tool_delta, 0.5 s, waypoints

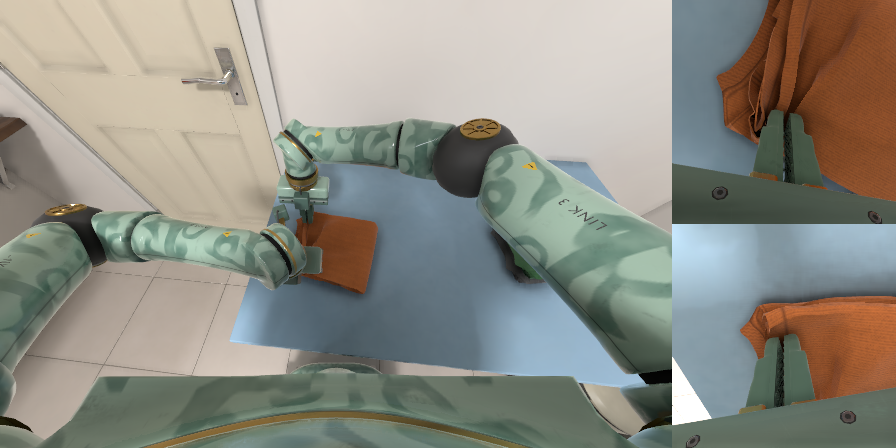R -74 475 340, -1 100 -10, 100 1 -5, 3. L -78 479 217, 5 92 38, 100 -3 -5, 4. Base. Head 0 56. Camera 508, 0 83 56, 100 0 0

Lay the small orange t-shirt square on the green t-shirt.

R503499483500500508517 L508495483499495501516 B500500500 E501500
